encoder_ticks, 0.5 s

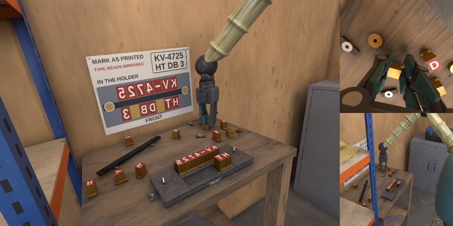R joints 133 14 21 100 -37 -43 96, 766 -160 38, 0 1 -100, -89 -46 0, 23. Torso joints 596. Base. Camera 210 240 316, 88 -36 -32, -41 -91 -11
3557,2210,2283,3187,1626,1562,3145,23,596,0,0,2048

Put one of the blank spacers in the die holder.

3599,2224,2304,3201,1625,1521,3089,0,597,0,0,2048
